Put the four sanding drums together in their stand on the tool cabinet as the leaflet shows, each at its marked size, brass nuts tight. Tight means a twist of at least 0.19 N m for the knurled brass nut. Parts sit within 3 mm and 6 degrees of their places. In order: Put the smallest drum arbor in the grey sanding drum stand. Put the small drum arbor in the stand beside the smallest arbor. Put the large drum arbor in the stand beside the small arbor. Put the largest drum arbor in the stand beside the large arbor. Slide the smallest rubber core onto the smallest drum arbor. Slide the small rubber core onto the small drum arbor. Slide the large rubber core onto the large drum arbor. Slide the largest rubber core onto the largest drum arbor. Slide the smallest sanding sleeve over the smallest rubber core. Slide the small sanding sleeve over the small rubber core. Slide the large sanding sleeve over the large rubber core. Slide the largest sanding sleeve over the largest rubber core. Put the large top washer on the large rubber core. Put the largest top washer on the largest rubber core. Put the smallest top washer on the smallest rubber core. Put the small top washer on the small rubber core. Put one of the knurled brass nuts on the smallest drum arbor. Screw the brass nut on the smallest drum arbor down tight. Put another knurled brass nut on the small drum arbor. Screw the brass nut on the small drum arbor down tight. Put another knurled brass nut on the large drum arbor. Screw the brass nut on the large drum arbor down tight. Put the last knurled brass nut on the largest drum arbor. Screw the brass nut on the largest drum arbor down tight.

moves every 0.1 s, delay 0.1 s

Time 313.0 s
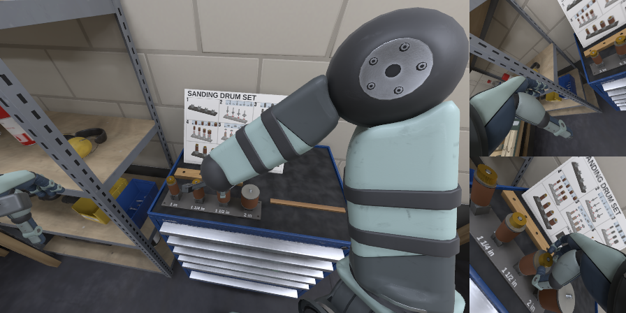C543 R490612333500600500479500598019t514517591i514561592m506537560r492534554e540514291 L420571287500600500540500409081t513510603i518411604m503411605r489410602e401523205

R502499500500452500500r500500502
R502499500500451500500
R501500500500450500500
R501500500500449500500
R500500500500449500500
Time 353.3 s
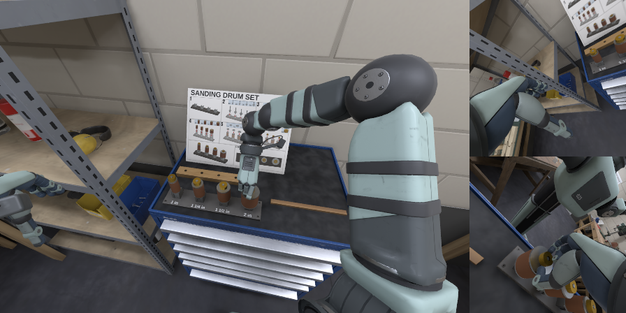C544 R511612330500600500494500400019t513517591i514561592m505536562r491534555e545525305 L420571286500600500541500409081t513510603i518411604m503411605r489410602e401523204

hold
hold
hold
hold
hold
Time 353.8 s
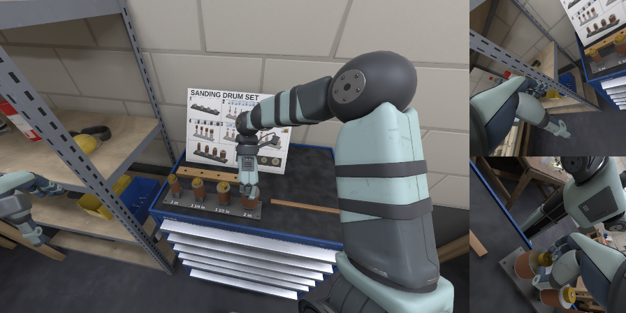C543 R511612330500600500498500400019t513517591i514561592m505536562r491534555e543525305 L420571286500600500540500409081t513510603i518411604m503411605r489410602e401523204

R500500500
hold
R501500499
hold
hold
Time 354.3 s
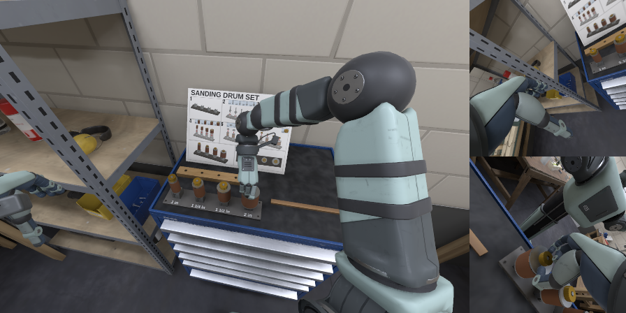C543 R511612330500600500498500400019t513517591i514561592m505536562r491534555e543525305 L420571286500600500540500409081t513510603i518411604m503411605r489410602e401523204

R501499499t500502500i500499500
Rt501505500i501495500
R501499499
Ri501495500
Rt500502500i499500500
Rt500501500
Rt500501499i501496498
R501500499500503500500t500505497i501491496m500500498r500500498
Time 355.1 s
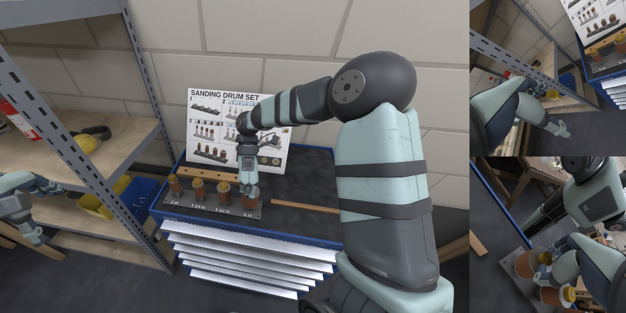C543 R511612330500600500498500400012t514522591i514558592m505536562r491534555e543525305 L420571286500600500540500409081t513510603i518411604m503411605r489410602e401523204

R501500499500521500500t500508496i502488495m500500497
R501499500501541500500t501508497i502490496r500500497
R503499500501549501500t502510497i502490497m500500497e566513501
R503499500500550501500r500500498
R502499500500551500500i501490496m500500497r500500498
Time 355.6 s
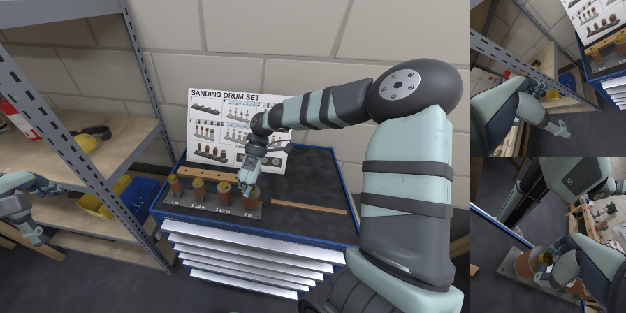C543 R511612330500600501449501414011t514522590i515555591m505537559r491534552e563528306 L420571286500600500540500409081t513510603i518411604m503411605r489410602e401523204

R501499499500551499500r500500498
R501500499500550500500
R501500499500550500500m500500498r500501498
R501499499500551500500
R501500499500551500500
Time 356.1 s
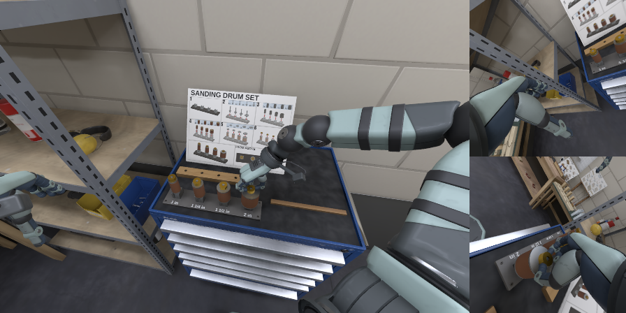C543 R511612331500600500400500503010t514523591i515555591m505537555r491534549e590534295 L420571286500600500540500409081t513510603i518411604m503411605r489410602e401523204

R501500498500550499500m500501498r500501498e495487489
R501500498500550499500
R500500499500548500500e468477502
R500500499501545499500e461482512
R500499499501544500500e445477509
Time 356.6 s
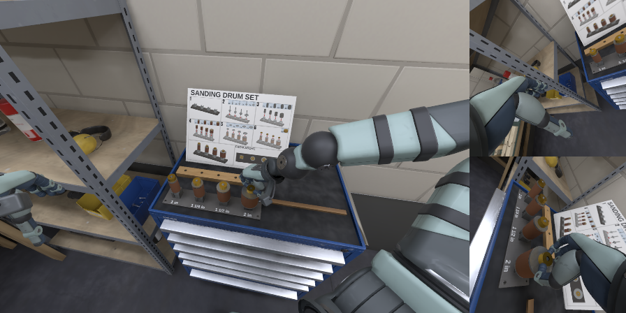C543 R512612331500600500436500577011t514523591i515555591m505538553r491535547e583526292 L420571287500600500540500409081t513510603i518411604m503411605r489410602e401523205

R500499499500544500500
R500499499500546500500
R499499499500549500500e428486492
R499499499500551501500
R500499499501551501500
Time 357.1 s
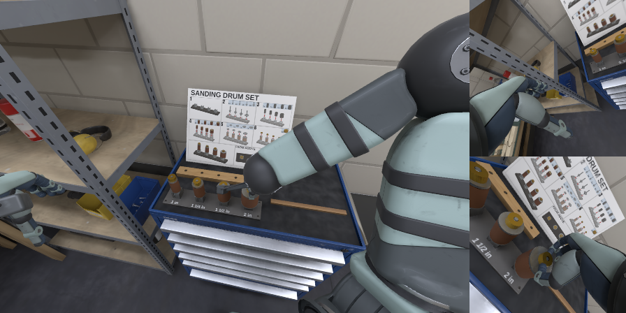C543 R512612331500600500517500599011t514523591i515555592m505538553r491535547e548514291 L420571287500600500541500409081t513510603i518411604m503411605r489410602e401523205

R501500500500551500500
R501500500500551500500
R500500499500552500500
R500500499499552500500e473516509
R501500500499551501500e477516509
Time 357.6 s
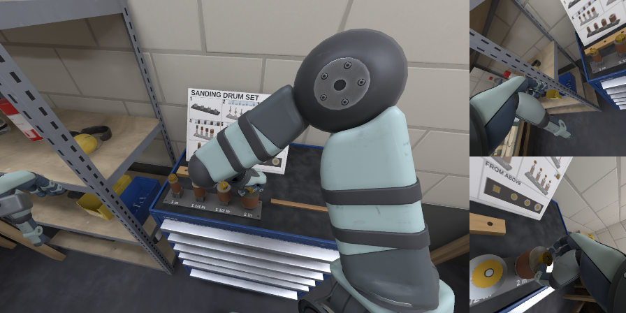C543 R512612331500600501591499542011t514523591i514555592m505538553r491535547e525519293 L420571287500600500540500409081t513510603i518411604m503411605r489410602e401523205

R501500500500551501500e482517510
R501500500500542501500
R501500501500521501500
hold
hold
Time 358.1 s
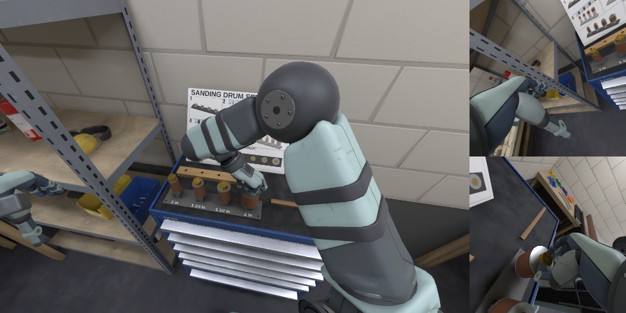C543 R511612330500600501594500467011t514523591i515555591m505538553r491535547e518525297 L420571286500600500540500409081t513510603i518411604m503411605r489410602e401523204

hold
Rt501506498i501494498
R501500500499499500500t500501500i500499500
Rt500499500i500501500
R501500500500496500500
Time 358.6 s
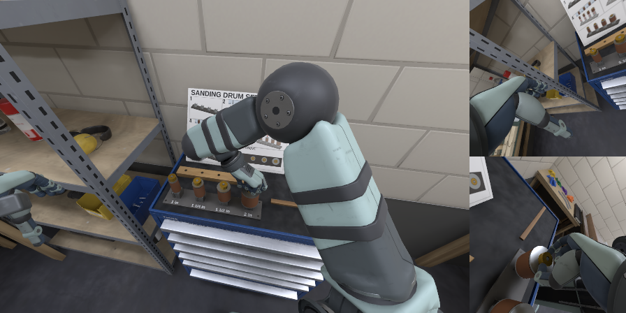C543 R511612331500600500595500468011t514523591i514555592m505538553r491535547e518526297 L420571287500600500540500409081t513510603i518411604m503411605r489410602e401523205

R501500499500478501500t500498500i500500499
R501499498500459501500t500498500i500501500
R502499498501451500500t499495500i499504500
R501499498501450500500t500497500i500505500m500499504r500499504
R501499499500449501500i500504500m500499506
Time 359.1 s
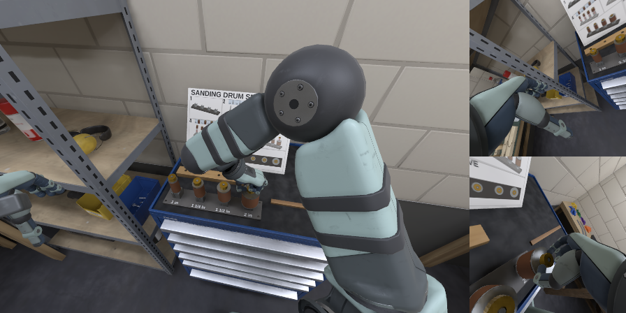C543 R512612330500600501596500528017t513518591i514559592m505538553r491535547e522517288 L420571286500600500540500409081t513510603i518411604m503411605r489410602e401523204

R502500500500449501500i500501500m500499506r500500505
R502500500500450500500m500500505r500499505
R502499500500450500500m500500504
R502499500500450501500
R501500500500451501500r500500501
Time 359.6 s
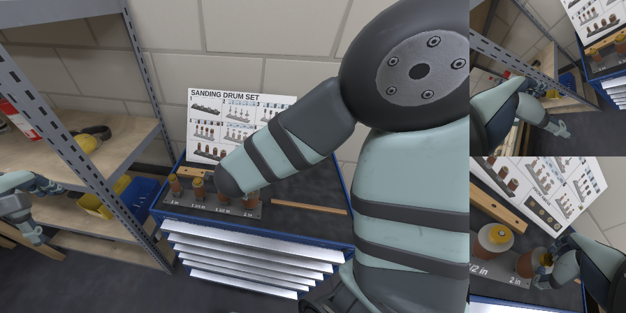C543 R512612330500600500540500592018t514518591i514561592m505536561r492534554e535511283 L420571287500600500540500409081t513510603i518411604m503411605r489410602e401523205

R501500500500453500500
R502499500501455500500
R502499500501456501500
R502500500500456500500
R501500500500454499500
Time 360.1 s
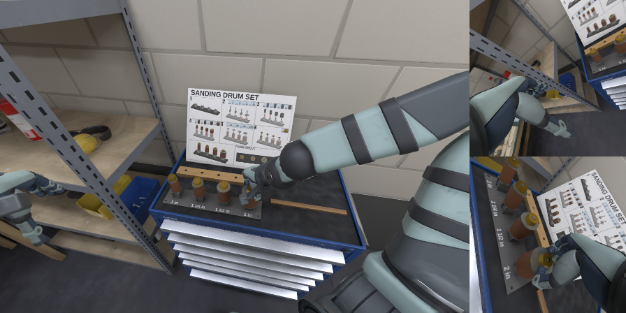C543 R511612330499600500447499585018t514518591i514561592m505536562r492534555e578521290 L420571287500600500540500409081t513510603i518411604m503411605r489410602e401523204

R500500499500451500500
R499499499500450500500e526530511
R500499499500449500500
R500500499500449500500
R499500499500450500500
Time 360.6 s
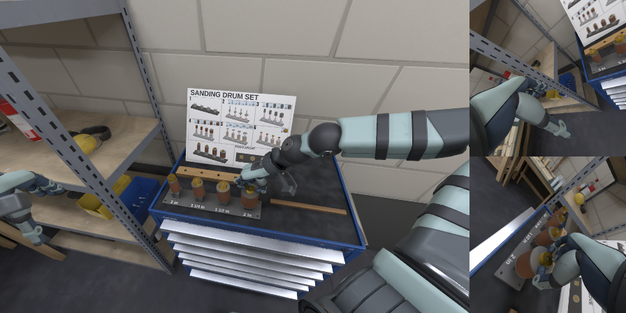C543 R511612331500600500400500508018t514518591i514561592m505536562r492534555e588534297 L420570287500600500540500409081t513510603i518411604m503411605r489410602e400523205

R499499499500450501500
R499499498500449501500
R500500498500449500500
R499500498500450500500
R499499497500450500500
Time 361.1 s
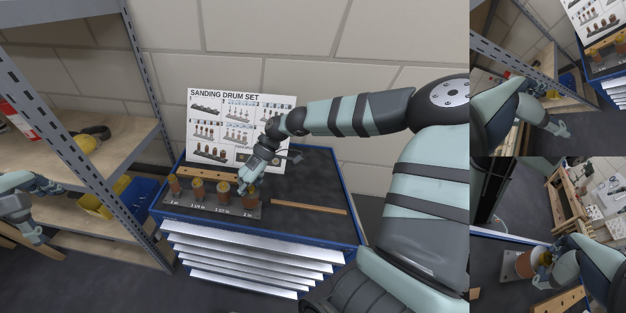C543 R511612331500600501430500429018t514518591i514561592m505536562r492534555e571530305 L420570286500600500540500409081t513510603i518411604m503411605r489410602e401522204

R499499497500450500500
R500499498500459500500
R500500498500480500500
R501500499500495500500
R503500499
